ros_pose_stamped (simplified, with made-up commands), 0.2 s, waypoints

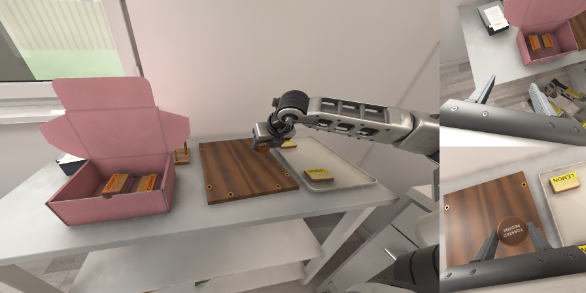R 459 -378 953, 53 -19 -83, -31 -95 2, 58. L 453 354 1112, 36 -35 -87, -70 -72 0, 70. Base. Head -26 32. Camera 121 -39 1230, 76 -37 -53, -44 -90 0
right_pose: {position: {x: 0.4590, y: -0.3784, z: 0.9535}, orientation: {x: 0.944, y: -0.147, z: 0.289, w: 0.058}}
right_gripper: {position: 0.0578}
left_pose: {position: {x: 0.4533, y: 0.3542, z: 1.1122}, orientation: {x: 0.896, y: -0.363, z: 0.238, w: 0.098}}
left_gripper: {position: 0.0700}
base: {forward: 0.0000, left: 0.0000, turn_left: 0.000}
head: {pan: -0.453, tilt: 0.558}

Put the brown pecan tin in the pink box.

right_pose: {position: {x: 0.4629, y: -0.3256, z: 0.9625}, orientation: {x: 0.943, y: -0.148, z: 0.294, w: 0.055}}
right_gripper: {position: 0.0554}
left_pose: {position: {x: 0.4532, y: 0.3544, z: 1.1118}, orientation: {x: 0.896, y: -0.363, z: 0.238, w: 0.098}}
base: {forward: 0.0000, left: 0.0001, turn_left: 0.000}
